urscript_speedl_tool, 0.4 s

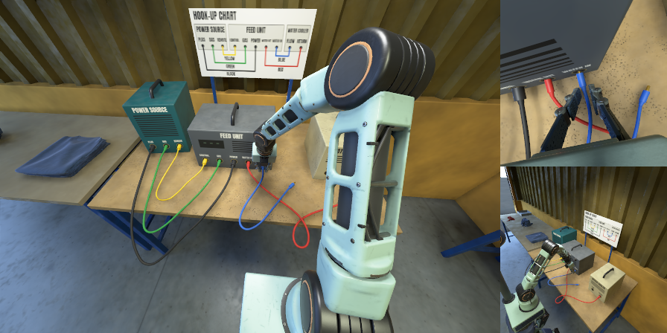R 61 592 553, 2 95 32, 100 0 -7, 27. Base. Camera 663, 0 72 69, 100 0 0

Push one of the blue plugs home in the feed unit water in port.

speedl(in_tool([-0.007, 0.001, -0.002, 0.00, 0.01, 0.00]), a=5)
rq_move(218)
set_base([0.000, 0.000, 0.000])
